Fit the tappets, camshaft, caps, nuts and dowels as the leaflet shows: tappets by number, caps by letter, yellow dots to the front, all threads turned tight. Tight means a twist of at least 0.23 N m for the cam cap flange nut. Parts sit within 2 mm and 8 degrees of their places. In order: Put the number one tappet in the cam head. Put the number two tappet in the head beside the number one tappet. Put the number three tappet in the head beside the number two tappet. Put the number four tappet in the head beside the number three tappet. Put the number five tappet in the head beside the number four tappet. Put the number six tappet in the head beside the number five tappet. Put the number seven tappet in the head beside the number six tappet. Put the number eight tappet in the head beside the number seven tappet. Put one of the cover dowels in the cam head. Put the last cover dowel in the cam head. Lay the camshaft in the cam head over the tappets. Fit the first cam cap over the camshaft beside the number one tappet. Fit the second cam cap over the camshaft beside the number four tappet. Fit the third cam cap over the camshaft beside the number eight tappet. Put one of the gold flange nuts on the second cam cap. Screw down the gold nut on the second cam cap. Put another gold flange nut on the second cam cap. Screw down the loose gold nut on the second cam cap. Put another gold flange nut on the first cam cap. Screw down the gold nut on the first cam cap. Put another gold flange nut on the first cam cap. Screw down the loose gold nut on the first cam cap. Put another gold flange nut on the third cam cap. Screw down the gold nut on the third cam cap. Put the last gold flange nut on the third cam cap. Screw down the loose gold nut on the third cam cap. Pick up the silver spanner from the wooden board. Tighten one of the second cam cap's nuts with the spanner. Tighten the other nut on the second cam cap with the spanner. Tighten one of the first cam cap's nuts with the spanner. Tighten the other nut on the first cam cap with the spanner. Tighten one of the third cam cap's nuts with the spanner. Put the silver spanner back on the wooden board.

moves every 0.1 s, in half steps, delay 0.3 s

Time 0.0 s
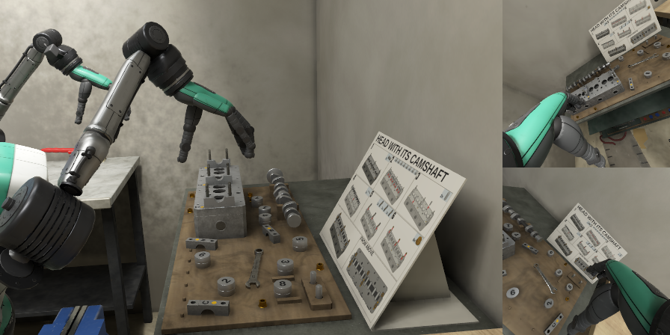C514 R483547458500600500597500525096t515488623i521606624m504606625r487607622l472604602e432552391 L404541549500600500403500475096t515512623i521394624m504394625r487393622l472396602e322553549

hold
R497494500 L497494500
R494480499e496484501 L493482498e498488507
R492464499500500497500e490468497 L492468496500500497500e495474509
R490448497e485452497 L490454497e490456510
R492446496e484448502 L492448499e491446505
R496438498e479442509 L497438500e494436499
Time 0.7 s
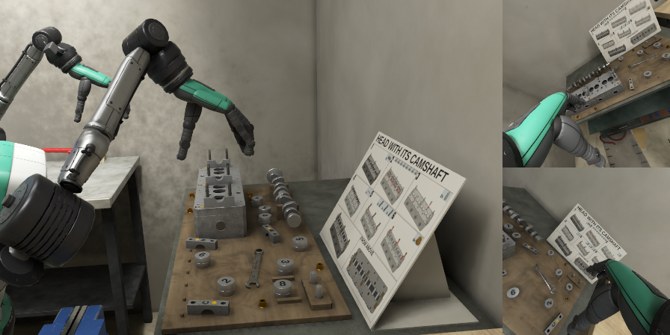C514 R482543458500600501597500525096t515488623i521606624m504606625r487607622l472604602e431549392 L404538549501600500403501475096t515512623i521394624m504394625r487393622l472396602e321551550

R500446500e482446506 L502446499e493440501
R503450500e482446503 L503450500e490442500
R503454500e484448499 L500456500e486446501
R500456500e484448499 L500456500e487446500
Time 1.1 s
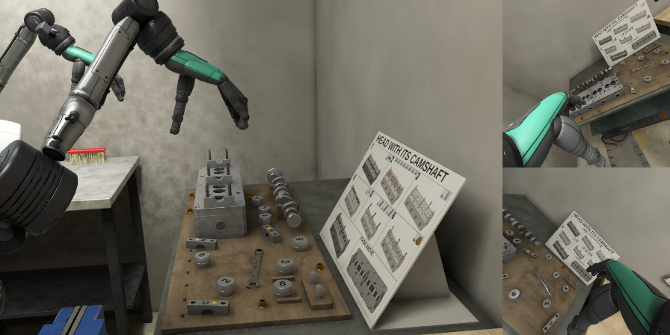C514 R480531457501600501597499525096t515488623i521606624m504606625r487607622l472604602e427537393 L402526548501600500403501475096t515512623i521394624m504394625r487393622l472396602e320539550

R500458500e486452501 L500456500e488448501
R501458502e486452501 L501456502e490448500
R501456502e485450504 L501454502e492446499
R503458500e485452504 L503458500e492446499
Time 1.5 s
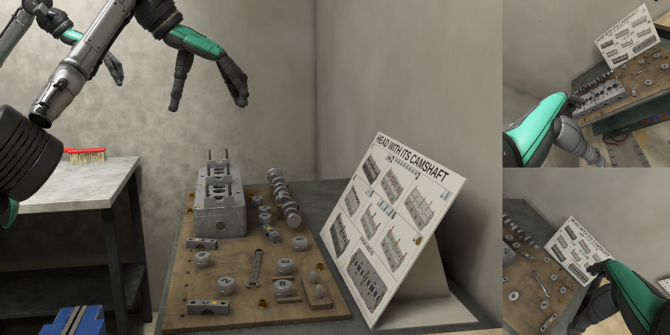C514 R481521457501600500597499525096t515488623i521606624m504606625r487607622l472604602e424527393 L402516548501600500403501475096t515512623i521394624m504394625r487393622l472396602e318527550

R503460500e485454504 L503458500e492448499
R503460500e486454505 L503458500e493448498
R503462500e486456505 L503460500e494450499
R504464502e488458507 L503464500500500500500e496452501
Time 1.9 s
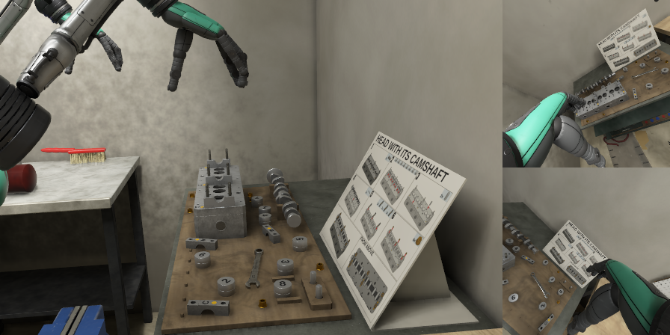C514 R481513457500600500597499525096t515488623i521606624m504606625r487607622l472604602e421517395 L403508549501600500403501475096t515512623i521394624m504394625r487393622l472396602e316516550

R506472501501500502500e491462502 L506472501e495458504
R506482501e496472498 L506480501e496468505
R504496499e500488497 L504494502501500502500e499484506
R503502500 Le502498503
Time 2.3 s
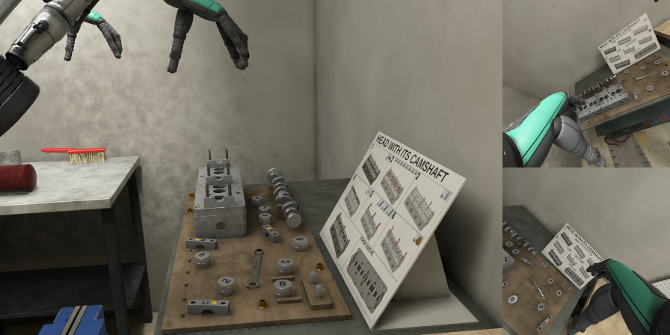C514 R482506458500600501597500525096t515488623i521606624m504606625r487607622l472604602e418508396 L404501549501600500403501475096t515512623i521394624m504394625r487393622l472396602e315506550

hold
R500496500500500500500
hold
hold
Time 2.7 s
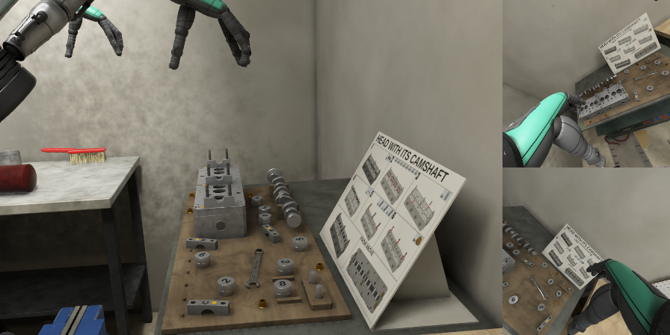C514 R483506458500600501597500525096t515488623i521606624m504606625r487607622l472604602e419507395 L404501549500600501403500475096t515512623i521394624m504394625r487393622l472396602e315505551

B501501499
B503502498
B505504497
B507505496
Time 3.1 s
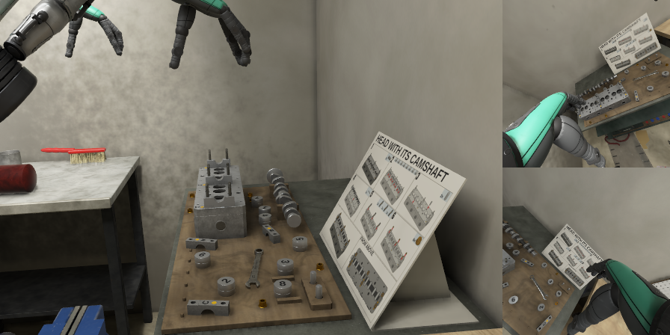C514 R482506458499600501597500525096t515488623i521606624m504606625r487607622l472604602e418507396 L404500549500600501403500475096t515512623i521394624m504394625r487393622l472396602e315505551

B508505495
B508505495
B508505495
B507505496
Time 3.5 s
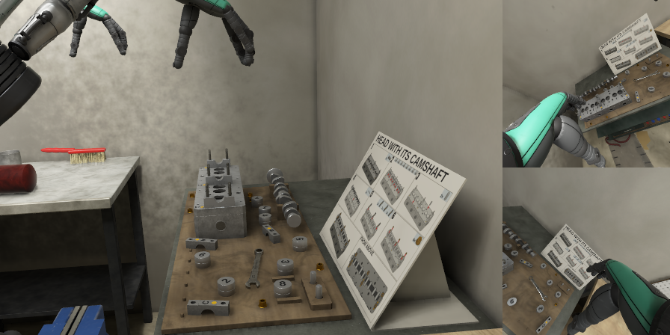C514 R485506459499600501597500524096t515488623i521606624m504606625r487607622l472604602e420507397 L407500551500600501403500476096t515512623i521394624m504394625r487393622l472396602e318505554

B506504497
B503503498
hold
hold
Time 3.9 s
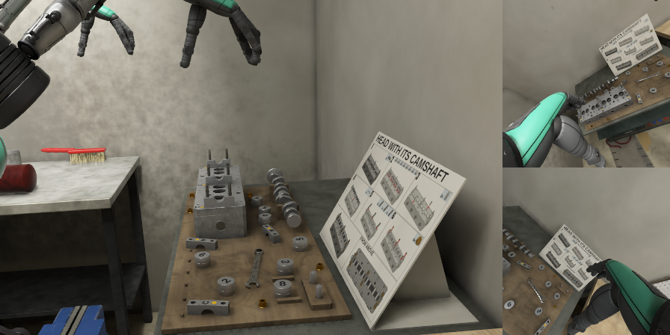C514 R488506459499600501597500523096t515488623i521606624m504606625r487607622l472604602e422507398 L411500552500600501403500477096t515512623i521394624m504394625r487393622l472396602e322505556

hold
hold
hold
hold
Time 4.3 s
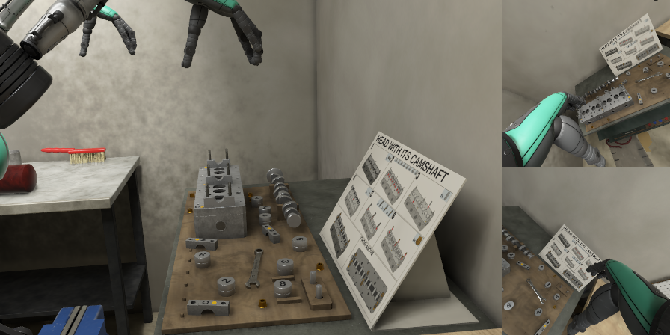C514 R487506459500600501597500523096t515488623i521606624m504606625r487607622l472604602e422507399 L411500552500600501403500477096t515512623i521394624m504394625r487393622l472396602e322504557

hold
L499498498
hold
hold
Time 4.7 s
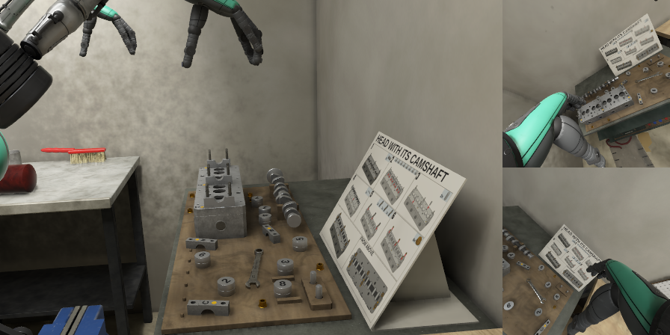C514 R488506460499600501597500523096t515488623i521606624m504606625r487607622l472604602e422507399 L411500553500600501403500477096t515512623i521394624m504394625r487393622l472396602e322505557

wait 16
B501504500
B502514500
B504528500
B506541500
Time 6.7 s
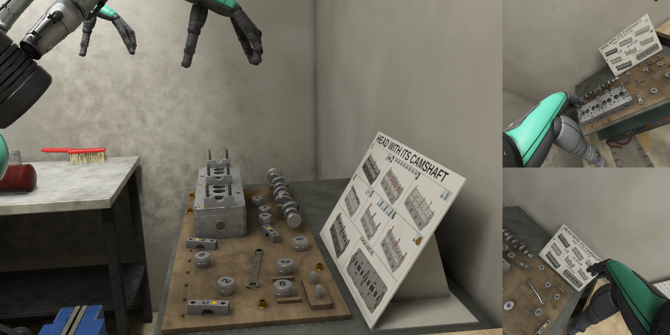C514 R488506459500600501597500523096t515488623i521606624m504606625r487607622l472604602e422507399 L411500552500600501403500477096t515512623i521394624m504394625r487393622l472396602e322504557

B508549500
B508550500
B507545500
B506535500
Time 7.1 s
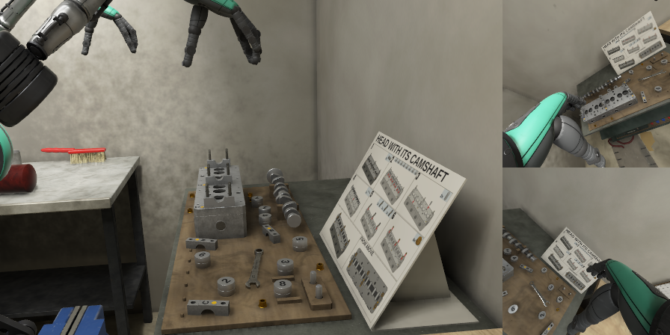C514 R487506471499600501597500523096t515488623i521606624m504606625r487607622l472604602e421507414 L410500564500600501403500477096t515512623i521394624m504394625r487393622l472396602e321504572

B504521500
hold
hold
hold
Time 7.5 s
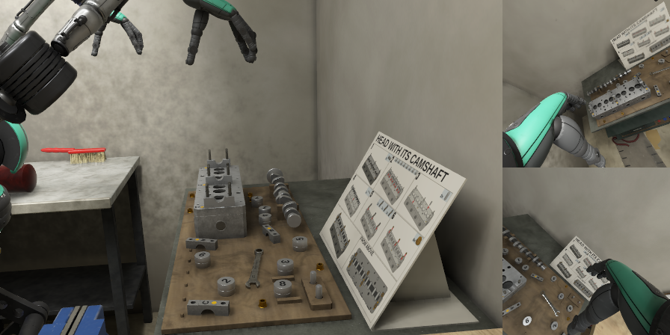C514 R485506490500600500597500523096t515488623i521606624m504606625r487607622l472604602e420506429 L409501583500600500403500477096t515512623i521394624m504394625r487393622l472396602e320504587

hold
hold
hold
B504499497
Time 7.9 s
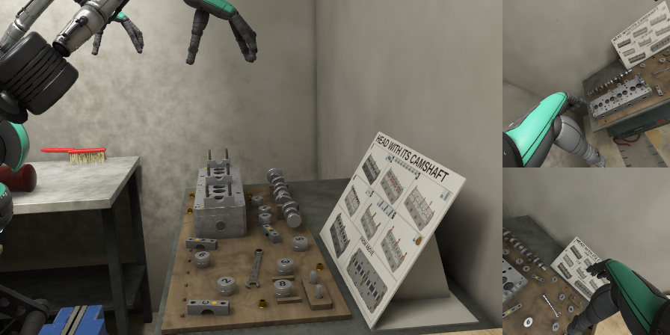C514 R485506489500600501597500523096t515488623i521606624m504606625r487607622l472604602e420507429 L409500582500600501403500477096t515512623i521394624m504394625r487393622l472396602e320504587

B511498492
R504500495 B519498487
B526497482
B532496478
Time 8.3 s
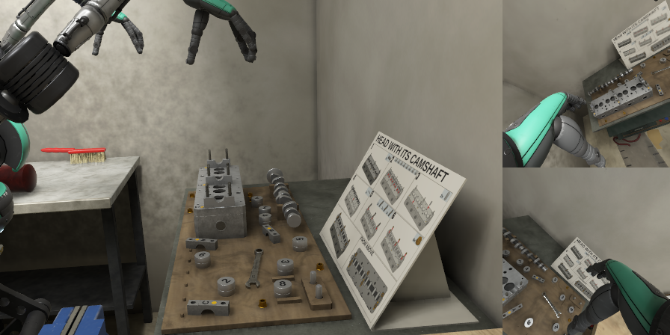C514 R486505489500600501597500522096t515488623i521606624m504606625r487607622l472604602e421506428 L410500583500600501403500478096t515512623i521394624m504394625r487393622l472396602e323504587

B536496476
B538496474
B538495473
B537495474
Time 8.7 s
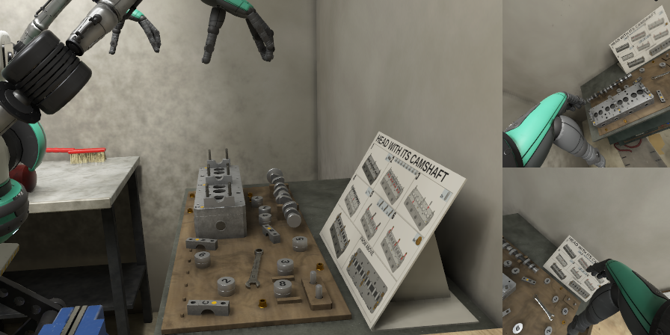C514 R498506482500600501599500517096t515488623i521606624m504606625r487607622l472604602e430507425 L427500580500600501401500483096t515512623i521394624m504394625r487393622l472396602e341505589

B533496477
B529497481
B522498485
B514499490
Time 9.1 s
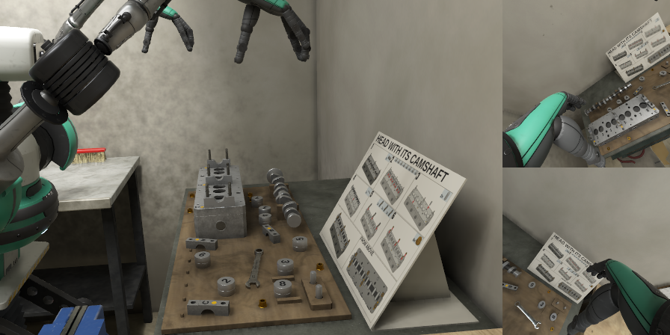C514 R515506470499600501600500509096t515488623i521606624m504606625r487607622l472604602e441506420 L453500573500600501400500491096t515512623i521394624m504394625r487393622l472396602e364504590

hold
hold
hold
hold
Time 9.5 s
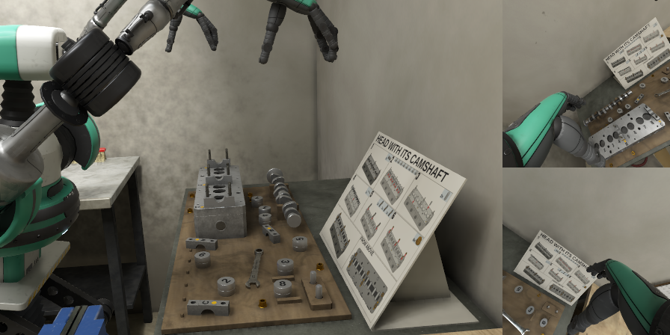C514 R522506466499600501600501506096t515488623i521606624m504606625r487607622l472604602e446507417 L462501571500600501400500494096t515512623i521394624m504394625r487393622l472396602e374504590

hold
hold
hold
hold
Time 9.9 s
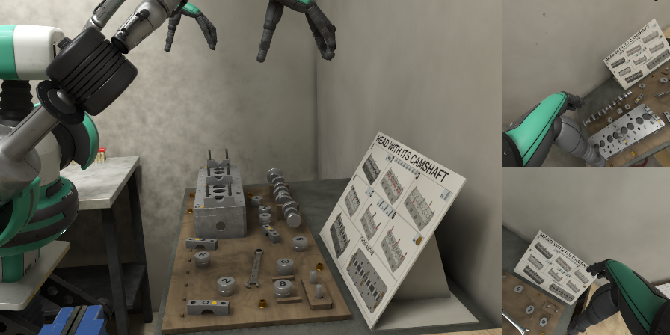C514 R520505466500600501600500506096t515488623i521606624m504606625r487607622l472604602e446506417 L461500571500600501400500494096t515512623i521394624m504394625r487393622l472396602e374504590

hold
hold
hold
hold
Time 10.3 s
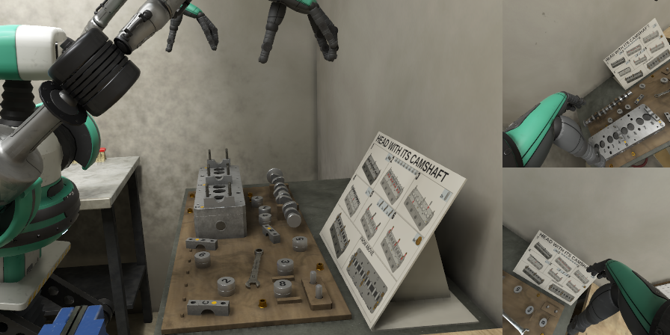C514 R521506466500600501600500506096t515488623i521606624m504606625r487607622l472604602e446506417 L461500571500600501400500494096t515512623i521394624m504394625r487393622l472396602e374504590

Li501500500r500511501l500502501
Li502500500m501500500r500542494l502524507
Li502500500m502500500r502563467l506554496
Lr503549448l507560468
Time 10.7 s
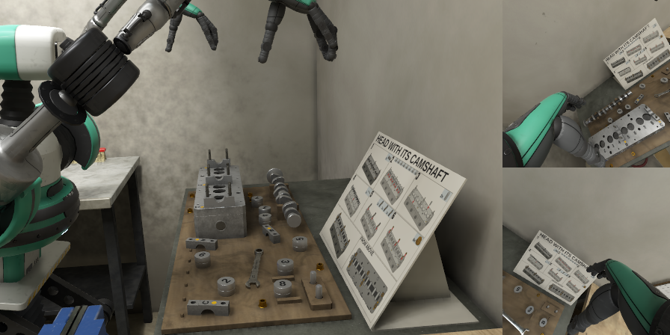C514 R521506466500600501600500506096t515488623i521606624m504606625r487607622l472604602e446507417 L461500571500600501400500494096t515512623i521394624m504394625r487394622l472396602e374504590

Lr502521458l505537455
Ll501510466
hold
Lr500500498l500498495
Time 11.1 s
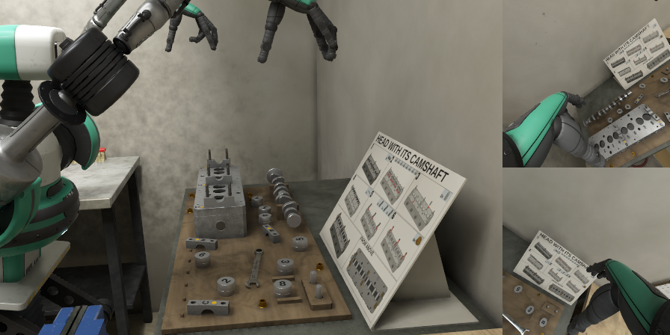C514 R521506466500600501600500506096t515488623i521606624m504606625r487607622l472604602e446507417 L461500571500600501400500494096t515512623i523394624m506394625r490460579l478460585e374504590

L498500501r500500498l500499497
L496502508r500500498l501500498
L495504519497502500500r500500498
L491508535496504501500e490514510
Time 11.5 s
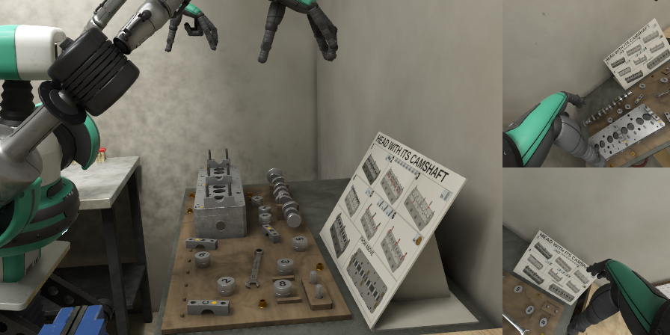C514 R521506466500600501600500506096t515488623i521606624m504606625r487607622l472604602e446507417 L461500571500600501400500494096t515512623i523394624m506394625r490460569l478461561e374504590

L488512550496506501500e486518511
L484520561493508501500r500499499e484526518
L482528568492510499500e484536522
L482536575490512500500e484544525
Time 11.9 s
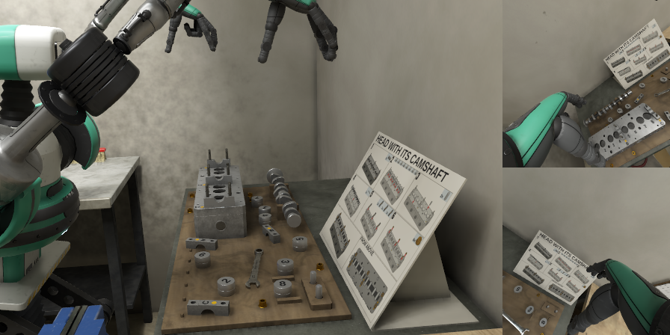C514 R521506466500600501600500506096t515488623i521606624m504606625r487607622l472604602e446506417 L460502576500600499400500496096t515512623i523394624m506394625r490461567l479461560e372507592

L483548579490516500500e488550527
L486558579489520499500e491556527
L489570577488526497500e494562528
L496582569486530495500e505566529
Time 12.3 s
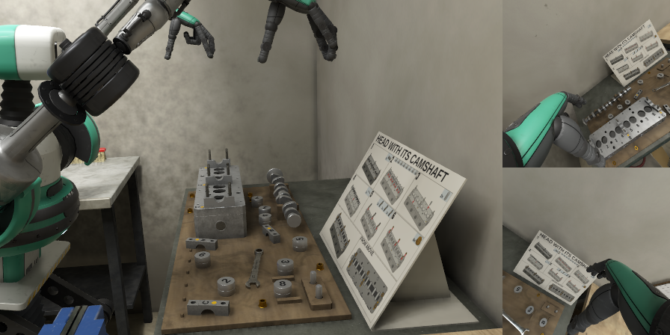C514 R521506466500600501600500506096t515488623i521606624m504606625r487607622l472604602e446506417 L457508590500600492400500503096t515512623i523394624m506394625r490460567l479461560e369516597

L505590559488534494500e511568527
L517600545489538493500e521570524
L528604529490544490500
L539606511490548487500e538568516
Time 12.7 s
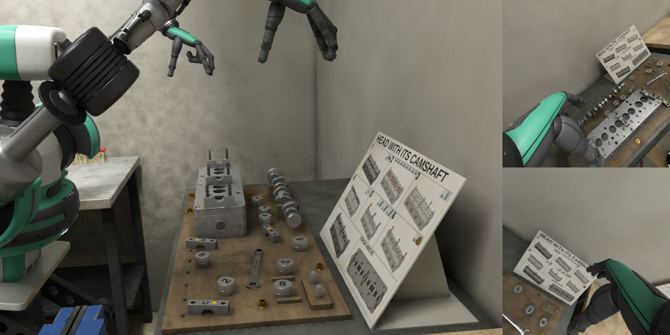C514 R521505466500600501600500506096t515488623i521606624m504606625r487607622l472604602e446506417 L455523604500599483402504522096t515512623i523394624m506394625r490460567l479461560e370530603

L549604492492552486500e551564514
L560600473495554484500
L568592457497556480500e572550505
L573580444500558477500e577544498
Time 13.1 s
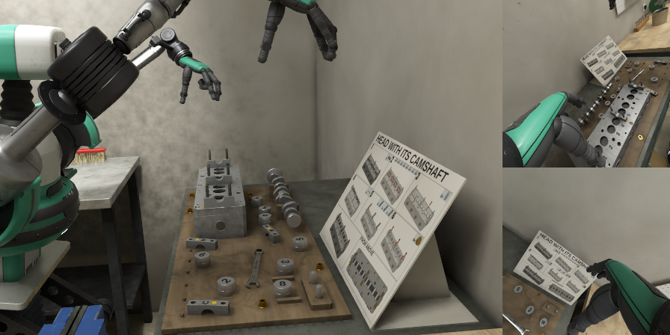C514 R521506466500600501600500506096t515488623i521606624m504606625r487607622l472604602e446507417 L461544609501597475415514550096t515512623i523394624m506394625r490460567l479461560e378544606

L574568432502558476500e578526493
L575554424506558475500e579508487
L570544420509556475500e578500483
L564534420510554474500e575494480
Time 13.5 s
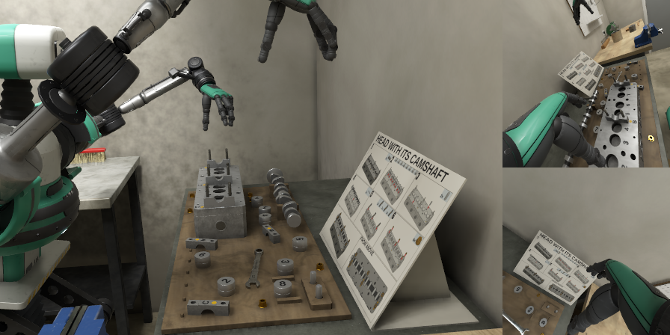C514 R521505466500600501600500506096t515488623i521606624m504606625r487607622l472604602e446506417 L475562600504596472444525579096t515512623i523394624m506394625r490460567l479461560e393552606

L557526423513552475500e568484477
L552516430513550475500e566476474
L547508436514546476500e555472473
L540504444516542478500e548468473
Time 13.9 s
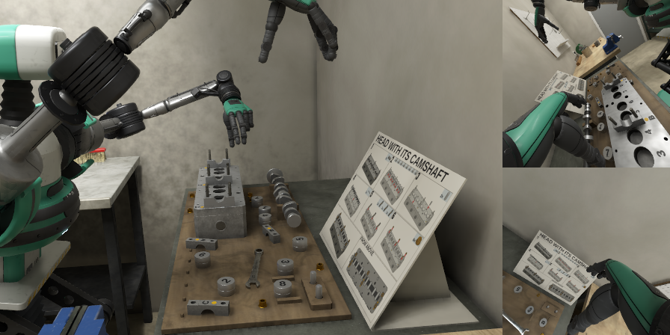C514 R521506466500600501600500506096t515488623i521606624m504606625r487607622l472604602e446507417 L490571583510596475483527595096t515512623i523394624m506394625r490460567l479461560e408551602

L533500451515538481500e545468473
L528496461515532483500e536470475
L524492469513528485500e530470477
L518492478512524486500e525470480
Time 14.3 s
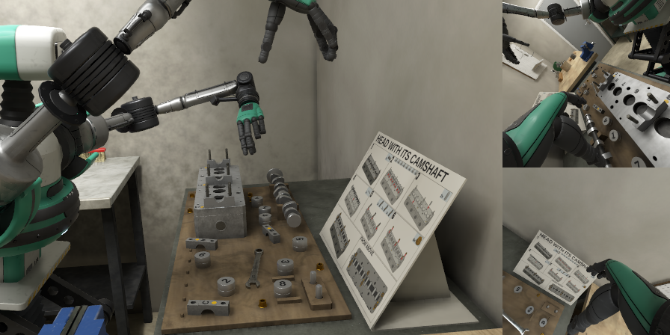C514 R521506466500600501600500506096t515488623i521606624m504606625r487607622l472604602e446507417 L499573571519596480518517597096t515512623i523394624m506394625r490460567l479461560e419545596

L515492483511520489500e519472482
L510492487508514491500e511480489
L507494492505510494500e504486492
L502498496503506498500
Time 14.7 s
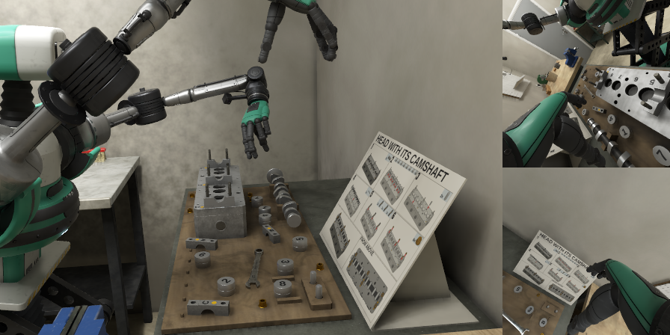C514 R521506466500600501600500506096t515488623i521606624m504606625r487607622l472604602e446507417 L504572565526595485540504592096t515512623i523394624m506394625r490460567l479461560e424539591

L502496499502502499500
hold
hold
hold
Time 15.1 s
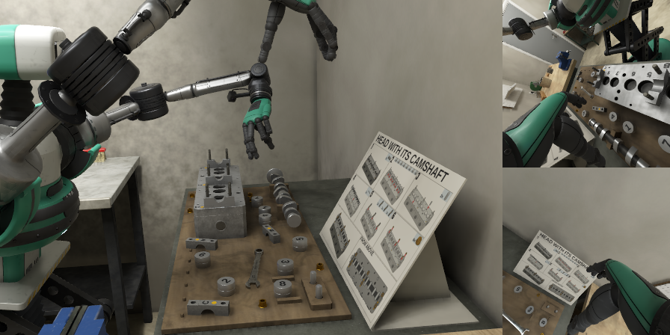C514 R521505466500600501600500506096t515488623i521606624m504606625r487607622l472604602e446506417 L505571564527595486544500590096t515512623i523394624m506394625r490460567l479461560e425537590

R480508478 L499520498t500497501i500506501m500503500
R459516453 L499546498t500491501i500512501m500509500
R438526427 L497578500t500488501i501514501m500512500
R427532415 L497598500500498500500t500488500i501512500m500512500
R418536407 L498608501t500489500i500511500m500512500e490532510
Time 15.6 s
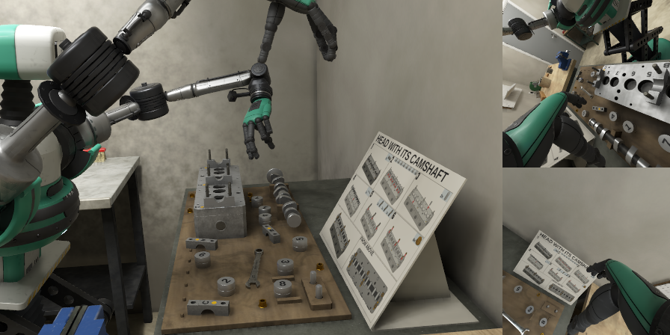C514 R517507462500600501600500506096t515488623i521606624m504606625r487607622l472604602e445508409 L505575564528595486544500590094t515508624i523402625m506398625r490460567l479461560e425539591

R414536405 L498600501t500487500i500511500m500512500
R411536405 L498574501t500488500i500504500m500512500
R411538402498498501500 L497548500t500495500i500505500m500505500
R411538402 L500522500t500497500m500504500
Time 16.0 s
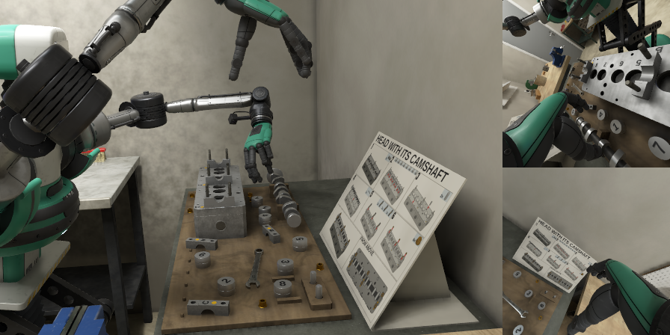C514 R501514445501600501600499506096t515488623i521606624m504606625r487607622l472604602e439515384 L505595564527595487543500590062t515493624i524417626m506414625r490460567l479461560e424545593

R411538402 L499508498502500499500t500498500i500502500r500500499
R412538403 L500500500t501486498i499506499m500508498r500500497l500499498
R414538405 Lt500499500i500502500m500501500r500500499l500499500
R421534412 Li500499500r500500501
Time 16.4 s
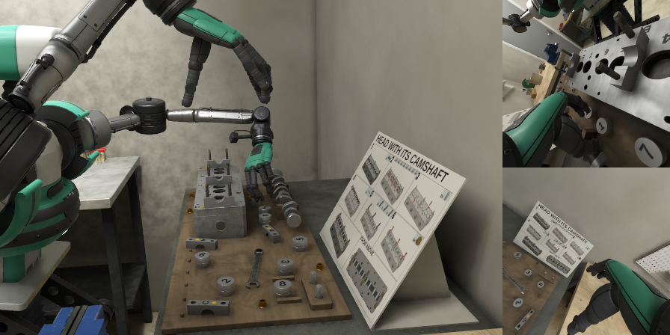C514 R486521428501600500600498507096t515488623i521606624m504606625r487607622l472604602e425526365 L505602564528595486543500590050t515486624i524422626m506421625r490460567l479461560e424548593

R432528426 Ll500500501
R451520447 Lt500502500
R469512466
R485506484
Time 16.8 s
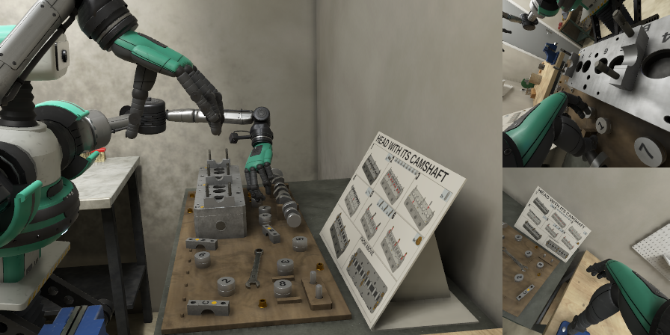C514 R469528410501600500600499507096t515488623i521606624m504606625r487607622l472604602e408538354 L505602564528595487543500590045t515483624i524423625m506423625r490460566l479460560e424548593

hold
hold
hold
hold
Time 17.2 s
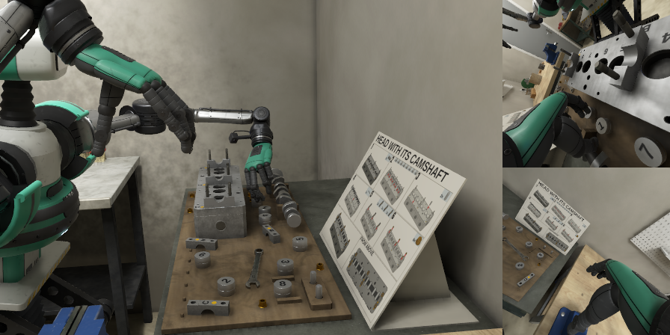C514 R463531403501600500600499507096t515488623i521606624m504606625r487607622l472604602e403541352 L505602564528595487543500590047t515484624i524422625m506422625r490460566l479461560e424548593

L499514498
L499530498
L499544498
L500544500
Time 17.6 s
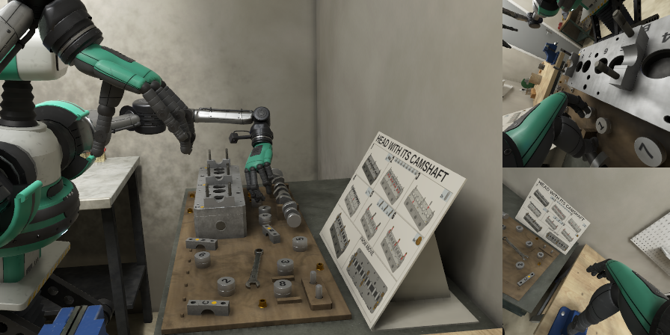C514 R463531403500600500600500507096t515488623i521606624m504606625r487607622l472604602e403541352 L505603564528595487543500590047t515484624i524422625m506422625r490460566l479461560e424548593

L498536501
L500522500
L499510498e502496499
hold
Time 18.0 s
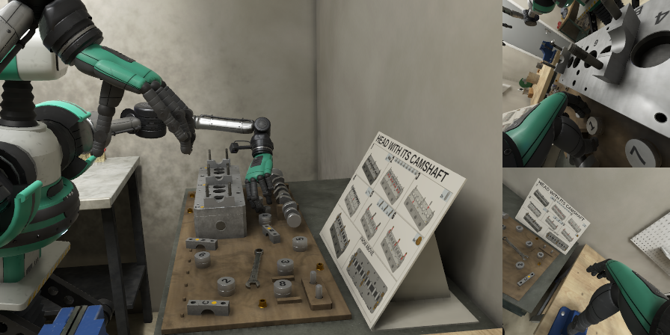C514 R463531404500600500600500507096t515488623i521606624m504606625r487607622l472604602e403541352 L505611564528595487543500590047t515484624i524422625m506422625r490460566l479461560e424551593

hold
hold
Lt500497500i500503500m500503500
Lt500495500i500505500m500505500
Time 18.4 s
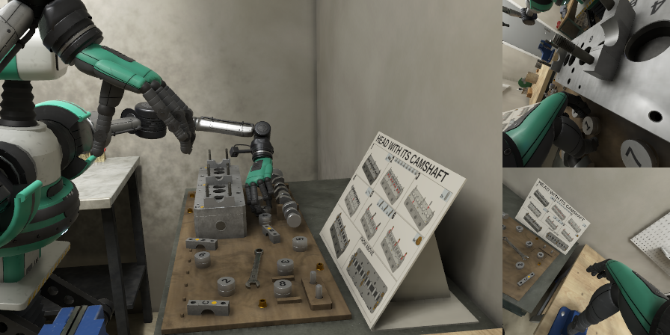C514 R463531404500600500600500507096t515488623i521606624m504606625r487607622l472604602e403541352 L504613564528595487543499590047t515484624i524422625m506422625r490460566l479461560e424551593

Lt500495500i500505500m500505500
Lt500496500i500505500m500505500
Lt500496500i500505500m500505500
Lt500496500i500505500m500505500
Lt500501500i500505500m500505500
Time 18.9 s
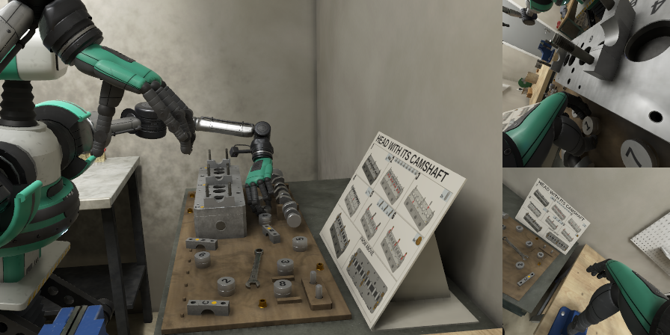C514 R463531404500600500600500507096t515488623i521606624m504606625r487607622l472604602e403541352 L504613564528595487543500590036t515479624i524428625m506428625r490460566l479461560e424551593

Li500501500m500505500
Lt500496499i500502499m500501499
Lt501488498i500503499m500501499r500500498l500500498
L500498503t501487498i499504499m500502499r500500497l501500497
L497484502500498500500i499505499m500504499r500500497
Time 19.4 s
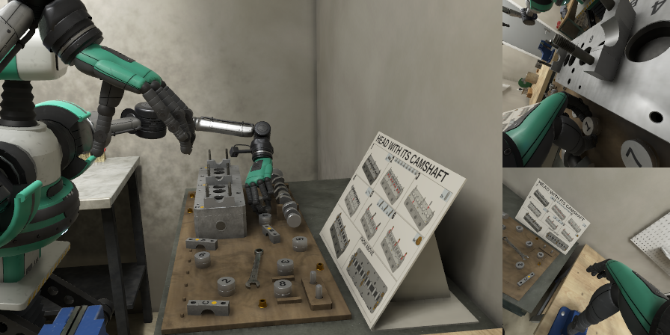C514 R463531403500600500600500507096t515488623i521606624m504606625r487607622l472604602e403541352 L504613564528595487543500590032t515480624i524432626m506434626r490460566l479461560e424551593

L495468506500494500500i499506499m500505498r500500497l501499497
L488448514499484498500r500500497
L481432528499472498500r500500497l500500498
L468422543500458500500t500488497i499507498m500505498r500500497l500500498
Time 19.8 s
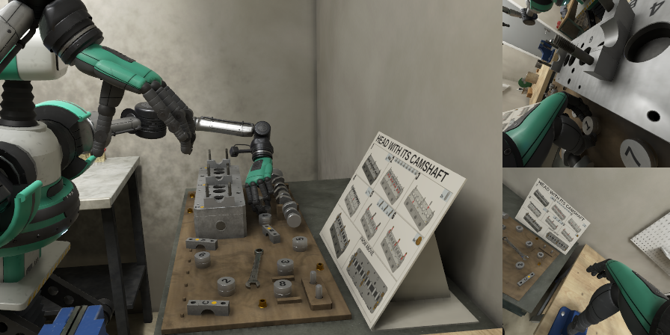C514 R463531404500600500600500507096t515488623i521606624m504606625r487607622l472604602e403541352 L504611564528595487542500591029t515476624i524432625m506433625r490460563l479461557e423550594

L459418555498446501500t500487497i499508498m500506498l500500498
L452428565498436501500t501486497r500499497l500499498
L450442569498430501500l500499498
L450462572500428500500
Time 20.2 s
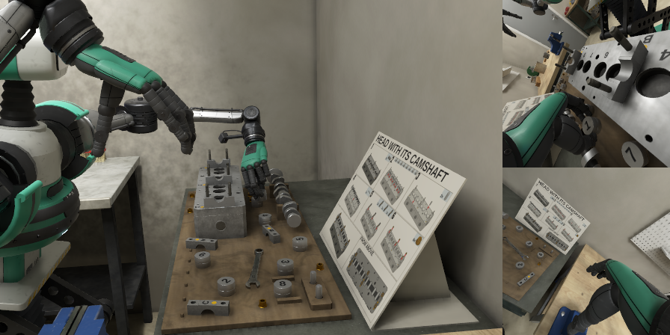C514 R463531404500600500600500507096t515488623i521606624m504606625r487607622l472604602e403541352 L499595573531595495515500599028t515476624i524432625m506433625r490460559l479460553e409547601

L450476572500428500500r500499499l500499499
L451488574500428500500
L452494572500428500500
L452496572498428501500r499499499e421526493
